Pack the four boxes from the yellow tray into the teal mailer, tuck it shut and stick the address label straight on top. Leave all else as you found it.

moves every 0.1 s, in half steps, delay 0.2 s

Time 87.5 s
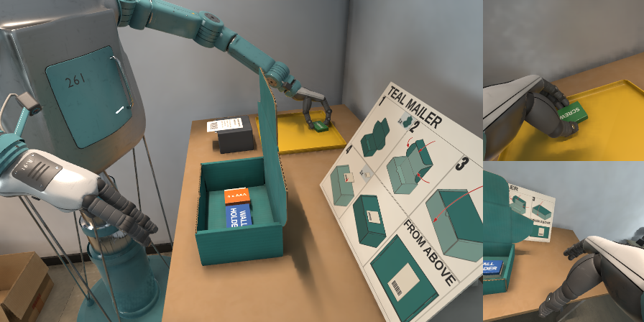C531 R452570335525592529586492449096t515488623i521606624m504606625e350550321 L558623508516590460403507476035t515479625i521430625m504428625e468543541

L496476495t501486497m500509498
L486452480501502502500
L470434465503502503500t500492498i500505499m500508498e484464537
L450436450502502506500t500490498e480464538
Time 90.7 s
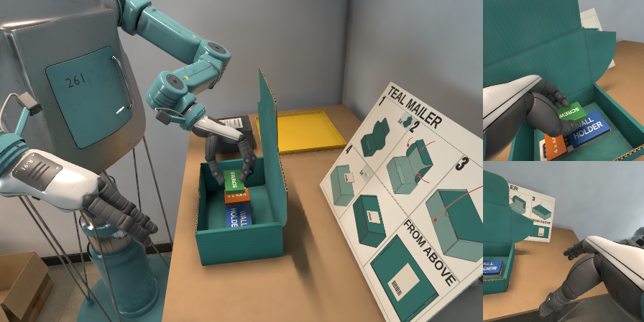C531 R452570335525592528586492449096t515488623i521606624m504606625e350550321 L488595391509592461401505489031t515476624i521433625m504427626e473556479

Lt500491498i500503499m500508497
hold
hold
Lt500490498m500507498
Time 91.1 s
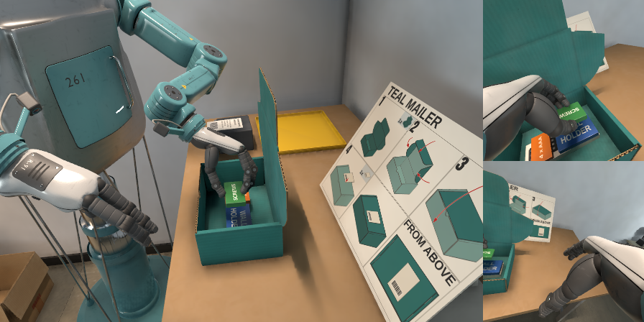C531 R452570335525592529586492449096t515488623i521606624m504606625e350550321 L488597386510591459401507490031t515477624i521433625m504427626e472556475

L500502500
L500510500
L500522500
L503540500
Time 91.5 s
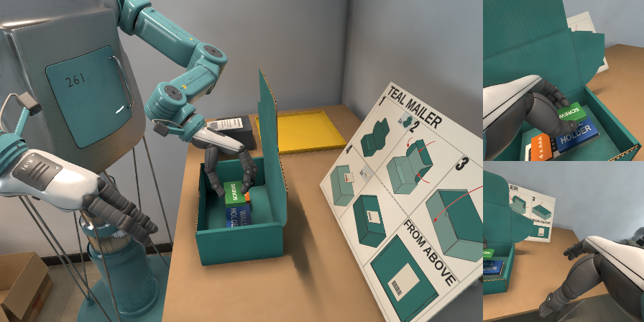C531 R452570335525592529586492449096t515488623i521606624m504606625e350550321 L488598386510590458401507490032t515477624i521433625m504428625e472556476

L504554502
L501554502
L501546502e490512498
L501534502
